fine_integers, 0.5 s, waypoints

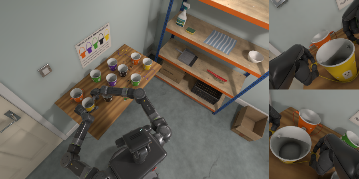R 666 -40 872, -4 19 -98, 97 24 0, 0, tips 18 36 106, 19 54 108, 6 45 63, -10 43 56, -22 41 51. L 635 103 876, 39 -5 -92, -90 -21 -37, 0, tips 18 -36 106, 19 -54 109, 7 -45 63, -10 -43 56, -22 -42 51. Base. Camera -36 133 2143, 38 -36 -85, -60 -79 7
66618,-3961,87231,-18426,-23499,-1825,0,1804,3580,10635,1895,5385,10800,650,4468,6285,-1049,4262,5641,-2196,4150,5137,63494,10305,87619,-22403,18207,-4943,0,1807,-3625,10593,1871,-5407,10851,652,-4473,6292,-1002,-4259,5608,-2161,-4164,5106,0,0,0

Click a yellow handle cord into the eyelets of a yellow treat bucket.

66552,-3491,87207,-18428,-23504,-1820,0,1804,4780,10036,2221,3916,9699,645,4476,6352,-1022,4247,5642,-2157,4147,5132,63503,10259,87608,-22401,18211,-4954,55,1849,-4920,9977,2234,-3912,9740,649,-4477,6287,-1052,-4216,5657,-2116,-4136,5177,11,-17,-2
